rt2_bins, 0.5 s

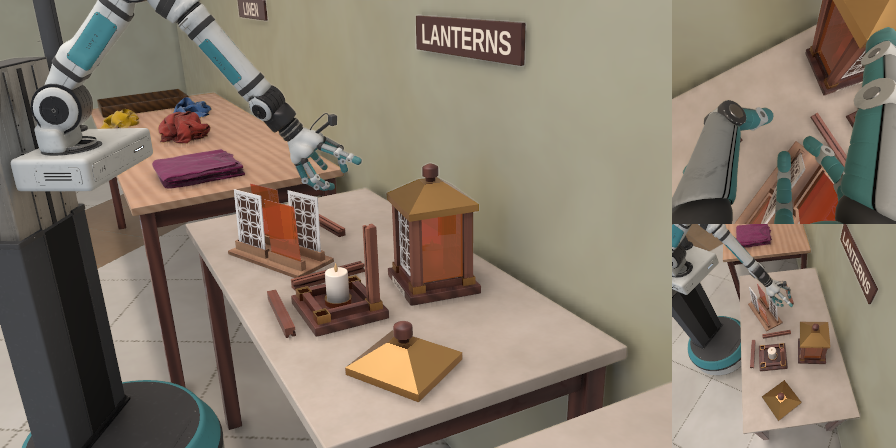R 684 159 227, 58 14 -81, -58 -63 -52, 52, tips 0 -34 147, 112 -37 129, 20 27 147, -20 27 147, -111 -36 131. Base. Camera 1069 -1438 730, -22 91 -36, 98 21 -7

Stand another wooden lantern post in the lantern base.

0 121 159 107 144 156 137 171 128 128 128 128 128 128 128 128 128 128 128 128 128 128 128 128 128 128
